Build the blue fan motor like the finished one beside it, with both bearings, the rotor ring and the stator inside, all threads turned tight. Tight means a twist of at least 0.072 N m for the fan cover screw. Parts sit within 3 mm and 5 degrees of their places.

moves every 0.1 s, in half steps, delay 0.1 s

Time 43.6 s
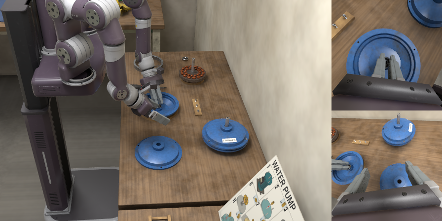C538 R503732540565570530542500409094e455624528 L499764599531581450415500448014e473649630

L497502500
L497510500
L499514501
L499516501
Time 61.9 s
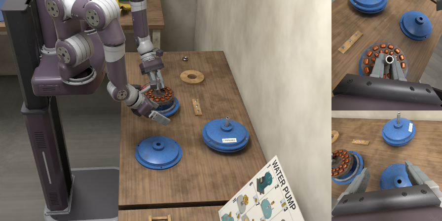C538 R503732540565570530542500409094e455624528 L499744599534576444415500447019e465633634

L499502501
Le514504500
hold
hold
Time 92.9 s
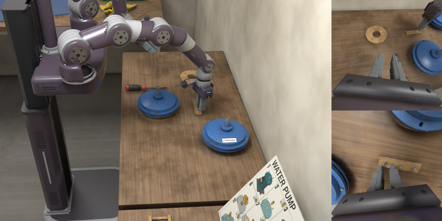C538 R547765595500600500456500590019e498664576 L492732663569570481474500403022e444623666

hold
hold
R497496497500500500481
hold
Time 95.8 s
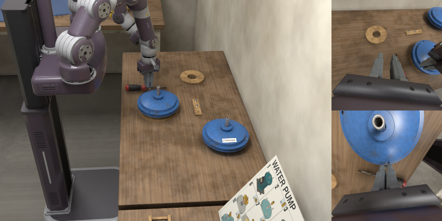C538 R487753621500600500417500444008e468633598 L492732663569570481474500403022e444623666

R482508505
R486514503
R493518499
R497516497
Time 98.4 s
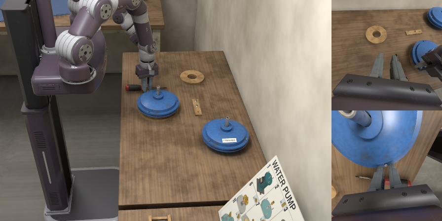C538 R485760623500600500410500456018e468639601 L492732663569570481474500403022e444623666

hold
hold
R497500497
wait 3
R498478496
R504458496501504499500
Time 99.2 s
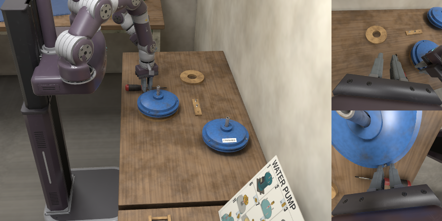C538 R485760622499600500410499456018e468639601 L492732663569570481474500403022e444623666

R525454491501520499500
R552462483500540500500
R577478477499550501500
R591490473499550501500
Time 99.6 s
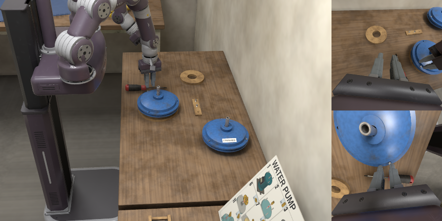C538 R491752621500600500405500470018e470633597 L492732663569570481474500403022e444623666

R600498470500550500500
R600500470500552497500
R597502470499552499500
R597504470499552499500
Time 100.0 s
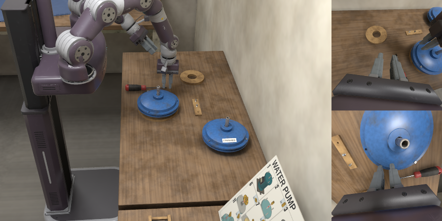C538 R509751616499600500400499502018e480637590 L492732663569570481474500403022e444623666

R595512472500550497500
R595520472500550497500
R590528472499554499500
R579532475500552497500
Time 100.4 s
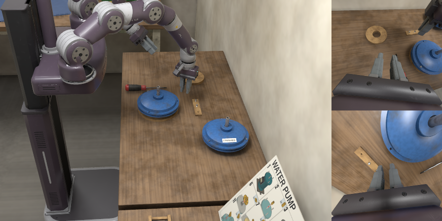C538 R530753611499600500408499539018e490647585 L492732663569570482474500403022e444623666

R555536483500532497500
R531536491500512497500
R513522495
R501508499
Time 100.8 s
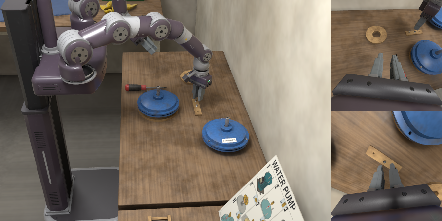C538 R545761606499600500424499565018e496661582 L492732663569570482474500403022e444623666

hold
hold
R499498499
hold
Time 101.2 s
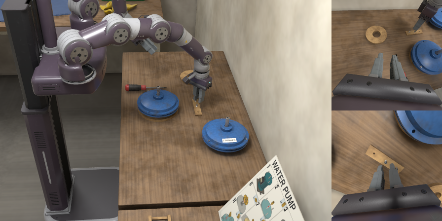C538 R545762606500600500424500564018e496663582 L492732663569570481474500403022e444623666

R500504500
R503518500
R503526500
R501526499
R499518499
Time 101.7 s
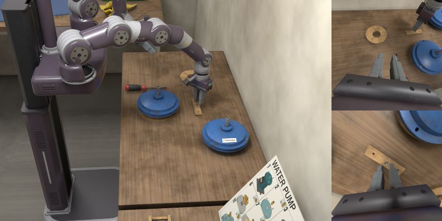C538 R546766606500600500424500564018e496667582 L492732663569570481474500403022e444623666

hold
hold
hold
R499498499500500500482
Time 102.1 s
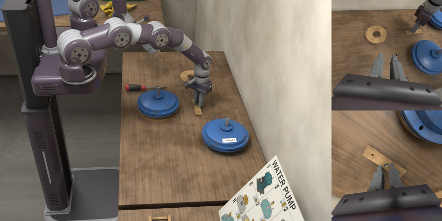C538 R546768607500600500424500564018e496669582 L492732663569570481474500403022e444623666

hold
hold
hold
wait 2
R497478497
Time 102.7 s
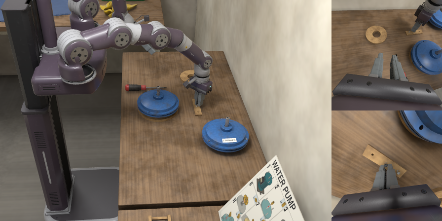C538 R546768607500600500424500564008e496669582 L492732663569570481474500403022e444623666

R494454497500504500500
R483430498500526500500
R465418497500550500500
R446420496500566500500
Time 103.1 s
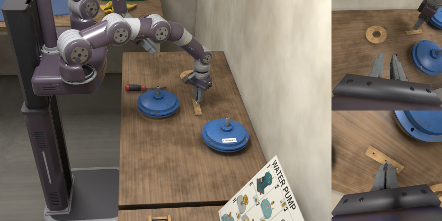C538 R545760606500600500429500570008e495660582 L492732663569570481474500403022e444623666

R429432494500572503500
R418468491500572503500
R416504492500568503500
R438528493499546501500
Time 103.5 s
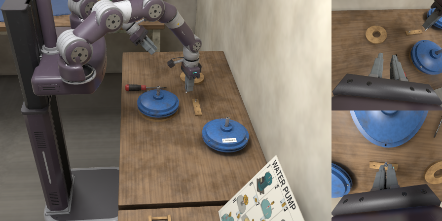C538 R531747605501600500471500596008e489640582 L492732663569570481474500403022e444623666

R463532495499522501500
R484520496
R494506497
hold
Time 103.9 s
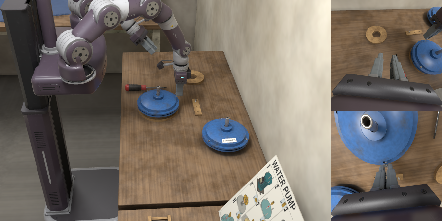C538 R522753605500600500493500600008e487640583 L492732663569570481474500403022e444623666

hold
R499498499
R500500497
R505504491
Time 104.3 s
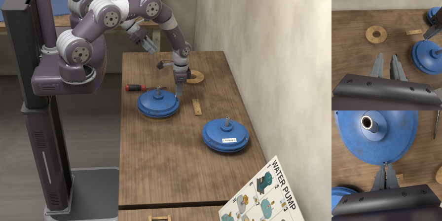C538 R522753604500600500492500600008e487640583 L492732663569570481474500403022e444623666

R512508487
R508514488
R503518494
R499514499
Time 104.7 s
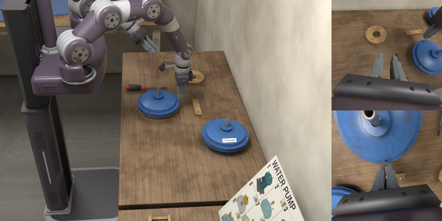C538 R524755603500600500492500600008e488642582 L492732663569570481474500403022e444623666

R499510499
R499506499
hold
hold
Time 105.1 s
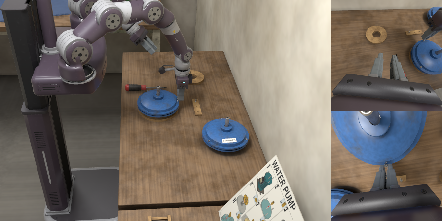C538 R524758603500600500492500600008e489644583 L492732663569570481474500403022e444623666

hold
R496504499
R497510500
R499512499
R499510499
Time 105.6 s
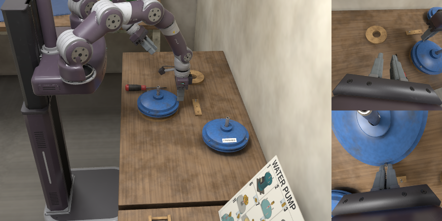C538 R524759603500600500492500600008e489645583 L492732663569570481474500403022e444623666

R499506499
hold
hold
hold
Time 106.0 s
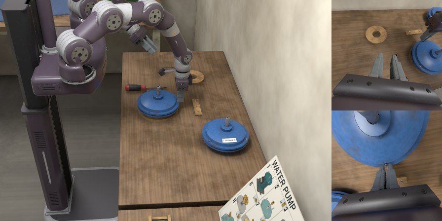C538 R524760603500600500492500600008e489646583 L492732663569570482474500403022e444623666

R497498497501516499500
R498494496501530499500
R498494496500524500500
hold
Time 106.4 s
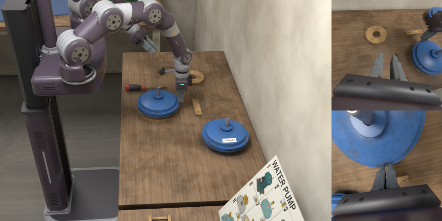C538 R524760603500600500503500600008e489646583 L492732663569570481474500403022e444624666

hold
R499494499500500500510
R499496499500500500509
hold
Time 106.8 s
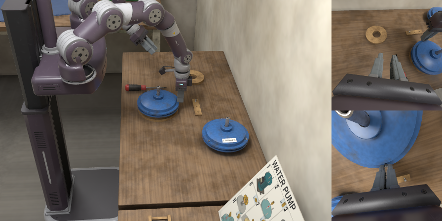C538 R524760603500600500507500600016e489646583 L492732663569570481474500403022e444623666

hold
hold
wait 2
R499480499
R504464501500506500503
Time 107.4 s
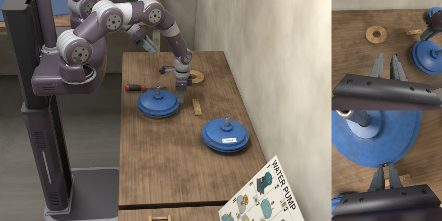C538 R524760603500600500507500600017e489646583 L492732663569570481474500403022e444623666

R521474509500530500500
R543494519500556500500
R559508522500572500500
R563510524500580500500
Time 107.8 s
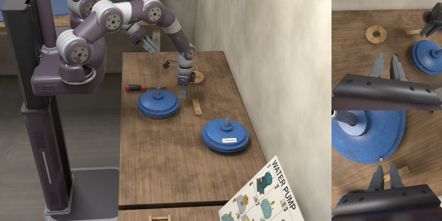C538 R527755604500600500522500598020e490645583 L492732663569570482474500403022e444623666

R559512522501582499500
R549512521500578497500
R533520515500548497500
R520526508
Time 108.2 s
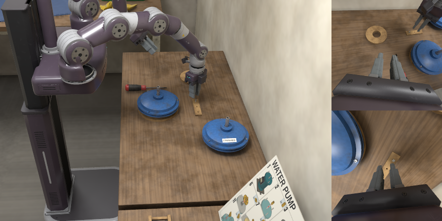C538 R541758610499600500576501565020e494658584 L492732663569570482474500403022e444623666

R510518501501502499500
hold
hold
hold
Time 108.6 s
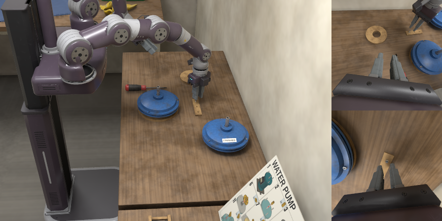C538 R544762611500600500581500559020e495665584 L492732663569570482474500403022e444623666

R500512500
R501524501
R500530500
R499524499
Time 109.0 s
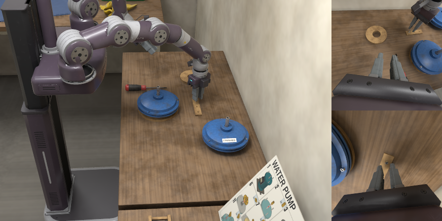C538 R545765612500600500581500559020e495668585 L492732663569570481474500403022e444623666

R499512499
hold
R499498499
R499498499500500500480
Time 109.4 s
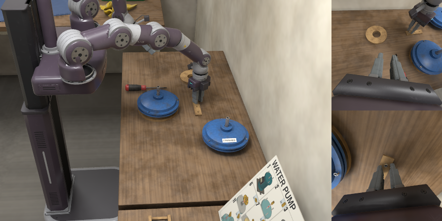C538 R545768612500600500581500559020e494671585 L492732663569570481474500403022e444623666

hold
hold
hold
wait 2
R496478496
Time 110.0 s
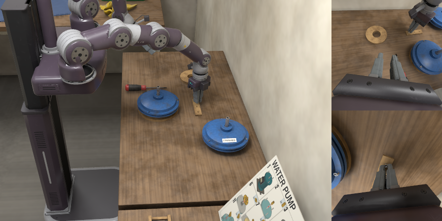C538 R545768612500600500581500559008e494672585 L492732663569570481474500403022e444623666

R490454493500504500500
R468438481500518500500
R444434466500536500500
R427434455500544500500
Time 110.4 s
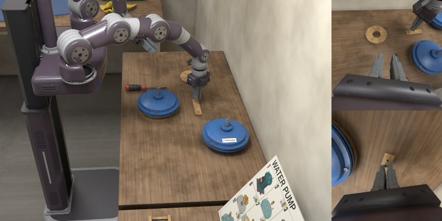C538 R542761611501600500584499554008e494660584 L492732663569570481474500403022e444623666

R418440453499548501500
R412454450499548504500
R408466446500548503500
R405482443499548501500
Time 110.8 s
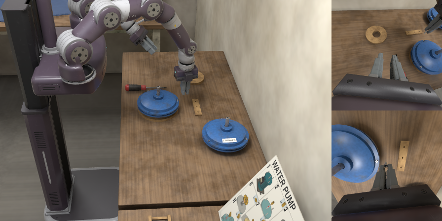C538 R526749601501600500597499524008e487637580 L492732663569570481474500403022e444623666

R402492443499548501500
R401498442499548501500
R402500443499548501500
R405504446500546503500
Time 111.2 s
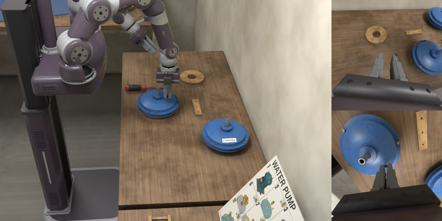C538 R507746589501600500599499489008e480626575 L492732663569570481474500403022e444623666

R412512450500546503500
R445526468499534501500
R476538485499518501500e523528511 Le499500499
R494528497e517524511
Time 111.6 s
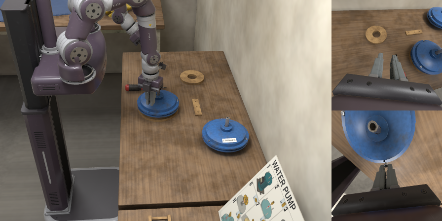C538 R491749579500600500591500459008e477624572 L492732662569570481474500403022e444623666

Re504508504
R499500499
hold
hold
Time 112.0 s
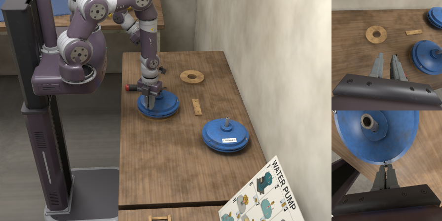C538 R490753579500600500590500457008e479627574 L492732663569570481474500403022e443624666

R491504497
R487510496
R489516497
R494516497e496518499 Le501500501
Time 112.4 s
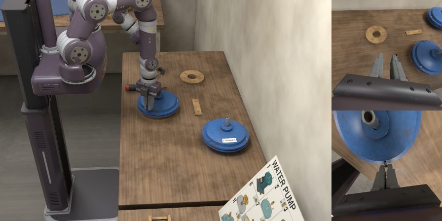C538 R489754579500600500590500457008e479628574 L492732663569570482474500403022e443624666

R499512499
R499510499
hold
hold
